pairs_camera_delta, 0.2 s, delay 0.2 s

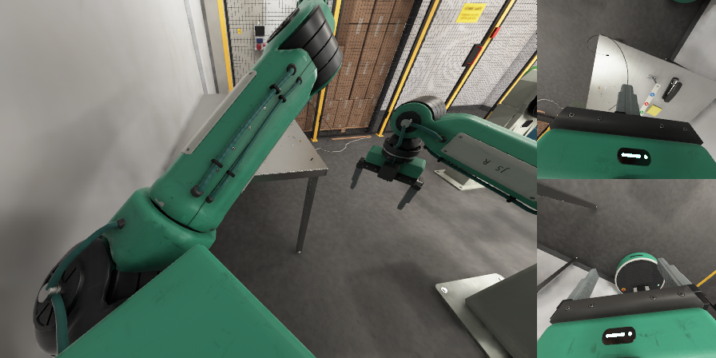R 292 39 484, 0 77 64, 77 41 -49, 110. L 124 -319 644, 1 76 65, -95 21 -23, 0. Camera 1295, 0 -77 -64

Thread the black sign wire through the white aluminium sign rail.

R: position x=+0 y=+0 z=+0 rotation rx=+0.1 ry=+0.0 rz=+0.0 | L: position x=-30 y=-28 z=-39 rotation rx=-0.5 ry=+31.9 rz=+27.8
